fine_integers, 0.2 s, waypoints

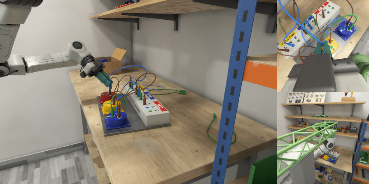R 586 200 136, 59 -46 -66, -61 -79 0, 11. Base. Camera 489 -650 387, 26 91 -33, 96 -28 -1
58574,20047,13605,25042,-8505,11232,1071,0,0,0

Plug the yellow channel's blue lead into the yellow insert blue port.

58808,19458,10268,25065,-8272,11425,22,-6,2,2
